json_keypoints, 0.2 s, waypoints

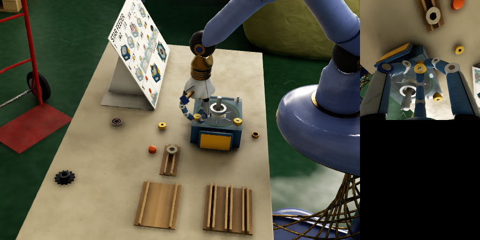R 460 140 97, 0 0 -100, 73 -68 0, 20, tips 0 -18 145, 16 9 145, -15 10 145. Base. Camera 186 1270 980, 22 -76 -61, -95 -31 4
{"arm": {"points": [460.7, 139.8, 217.0, 445.4, 153.6, 97.1, 474.9, 126.2, 97.0], "thumb": [0.0, -18.0, 144.9], "index": [15.9, 9.0, 145.1], "middle": [-15.3, 9.7, 145.1]}, "base": [0.0, 0.0, 0.000]}

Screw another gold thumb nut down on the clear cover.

{"arm": {"points": [459.3, 140.4, 217.3, 455.4, 152.9, 97.4, 462.5, 128.5, 97.3], "thumb": [0.0, -2.7, 136.8], "index": [-3.2, -3.0, 133.1], "middle": [2.7, -3.3, 133.1]}, "base": [0.0, 0.1, 0.000]}
